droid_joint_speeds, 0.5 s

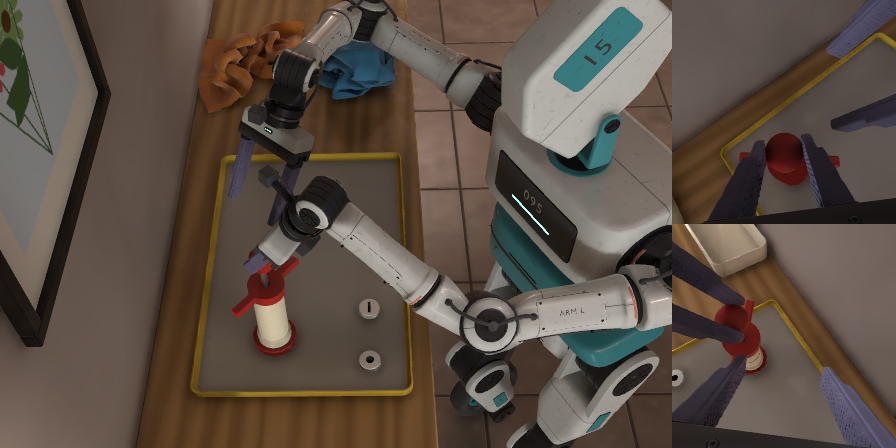R joints 121 64 -97 105 -83 78 22, 529 -288 292, 47 17 -87, 35 -94 1, 89. L joints 88 -15 -49 53 -120 88 -1, 565 -193 274, 27 -46 -85, -87 -50 0, 42. Torso joints 376. Base. Camera 825 652 1410, -28 -57 -77, -88 48 -4

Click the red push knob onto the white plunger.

[0.00, 0.00, 0.00, 0.00, 0.00, 0.00, 0.00, 0.31, -0.07, 0.02, -0.04, 0.05, -0.02, -0.03, 0.01, 0.75, 0.000, 0.000, 0.000, 0.000]
